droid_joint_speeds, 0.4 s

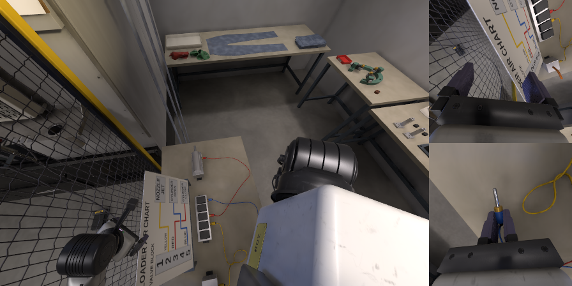R joints -14 21 -91 87 -14 -50 -7, -95 -7 77, -4 28 -96, 97 23 2, 13. L joints 41 24 -52 118 50 -108 150, 434 68 466, 11 -15 -98, -98 14 -13, 94. Torso joints 712. Base. Camera 186 -61 1024, 19 -46 -87, -92 -39 0

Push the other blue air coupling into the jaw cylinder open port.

[0.09, 0.40, 0.25, 0.30, 0.07, 0.13, 0.33, 1.00, 0.00, 0.00, 0.00, 0.00, 0.00, 0.00, 0.00, 0.00, -0.002, 0.000, 0.000, 0.000]
